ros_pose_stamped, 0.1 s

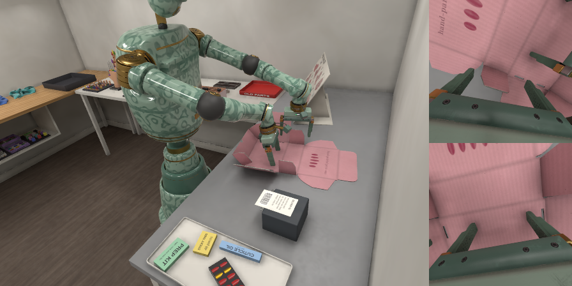R 514 -28 17, 22 0 -98, 0 -100 0, 107. L 579 100 61, -6 -1 -100, -99 -15 6, 110. Base. Camera 691 -937 671, -39 76 -52, 92 38 -13
right_pose: {position: {x: 0.5141, y: -0.0279, z: 0.0166}, orientation: {x: 0.994, y: 0.002, z: 0.109, w: 0.001}}
right_gripper: {position: 0.1067}
left_pose: {position: {x: 0.5790, y: 0.1004, z: 0.0608}, orientation: {x: 0.759, y: -0.650, z: -0.017, w: 0.023}}
left_gripper: {position: 0.1100}
base: {forward: 0.0000, left: 0.0000, turn_left: 0.000}

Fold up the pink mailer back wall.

right_pose: {position: {x: 0.5134, y: -0.0291, z: 0.0091}, orientation: {x: 0.994, y: 0.003, z: 0.106, w: 0.007}}
right_gripper: {position: 0.1081}
left_pose: {position: {x: 0.5801, y: 0.1003, z: 0.0602}, orientation: {x: 0.760, y: -0.649, z: -0.018, w: 0.024}}
